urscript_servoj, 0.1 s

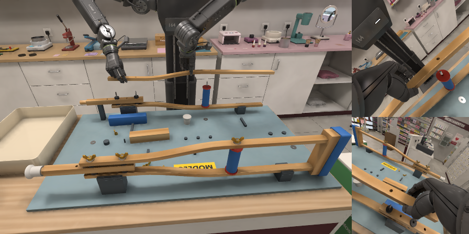R joints -26 118 -18 134 -3 -19 132, 387 -292 218, -1 32 -95, 100 -1 -1, 17, tips 14 26 104, 20 56 106, 5 54 105, -8 34 48, -18 34 44. L joints 105 2 -126 84 145 -80 -127, 390 0 241, -1 5 -100, 100 -10 -2, 18, tips 14 -26 104, 19 -57 105, 3 -56 105, -12 -55 102, -23 -54 92. Torso joints 920. Base. Camera 1207 -118 551, -83 5 -55, 7 100 -1
servoj([-0.4513, 2.0628, -0.3060, 2.3367, -0.0516, -0.3298, 2.3062]) # right
rq_move(202) # right
set_thumb([0.014, 0.026, 0.104]) # right
set_index([0.020, 0.056, 0.106]) # right
set_middle([0.005, 0.054, 0.105]) # right
set_ring([-0.008, 0.034, 0.048]) # right
set_little([-0.018, 0.034, 0.044]) # right
servoj([1.8273, 0.0426, -2.2022, 1.4592, 2.5265, -1.4030, -2.2165]) # left
rq_move(199) # left
set_thumb([0.014, -0.026, 0.104]) # left
set_index([0.019, -0.057, 0.105]) # left
set_middle([0.003, -0.056, 0.105]) # left
set_ring([-0.012, -0.055, 0.102]) # left
set_little([-0.023, -0.054, 0.092]) # left
set_torso([0.920])
set_base([0.000, 0.000, 0.0000])

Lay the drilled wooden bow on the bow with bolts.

servoj([-0.4718, 2.0424, -0.2973, 2.3214, -0.0619, -0.3223, 2.2974]) # right
rq_move(251) # right
set_thumb([0.014, 0.049, 0.094]) # right
set_index([0.018, 0.040, 0.100]) # right
set_middle([0.005, 0.043, 0.100]) # right
set_little([-0.018, 0.034, 0.043]) # right
servoj([1.8151, 0.0341, -2.2038, 1.4446, 2.5267, -1.4092, -2.2188]) # left
rq_move(246) # left
set_thumb([0.015, -0.060, 0.086]) # left
set_index([0.017, -0.037, 0.097]) # left
set_middle([0.004, -0.044, 0.100]) # left
set_ring([-0.012, -0.051, 0.101]) # left
set_base([0.000, 0.000, 0.0002])
